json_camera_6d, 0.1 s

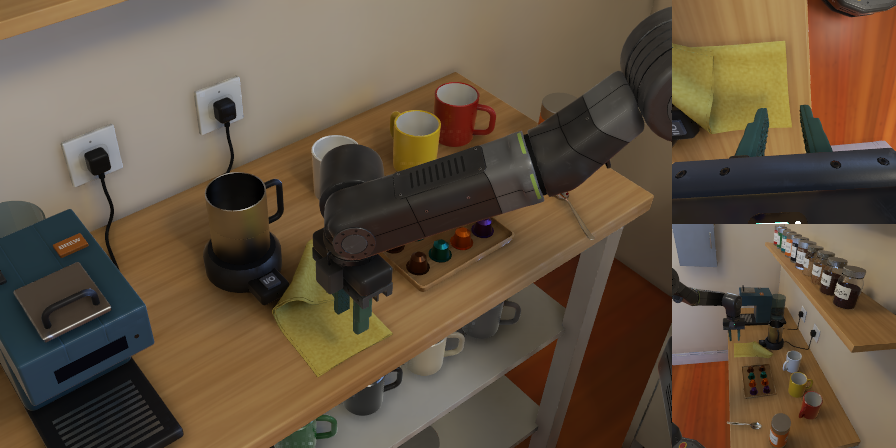R 20 120 1104, 1 74 67, 57 55 -61, 33. Camera 1774, -1 -74 -67
{"arm": {"position": [0.020, 0.120, 1.104], "rotation": [0.818, -0.392, 0.421, 0.575, 0.547, -0.608], "gripper": 0.033}}

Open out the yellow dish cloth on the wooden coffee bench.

{"arm": {"position": [0.020, 0.131, 1.116], "rotation": [0.818, -0.391, 0.422, 0.575, 0.560, -0.597], "gripper": 0.033}}
